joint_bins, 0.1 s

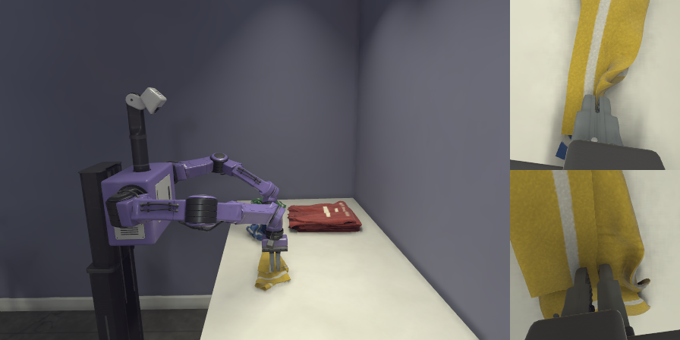R joints 97 25 67 81 -56 -85 -13, 562 -112 828, 1 0 -100, 100 -1 1, 10. L joints 97 44 66 89 -44 -66 -39, 550 142 841, 0 -42 -91, -100 0 0, 2. Torso joints 701. Base. Camera 528 -1280 1456, -2 98 -21, 100 2 -3

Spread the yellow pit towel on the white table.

129 129 128 131 126 129 130 20 128 128 128 128 128 128 128 1 128 128 128 128
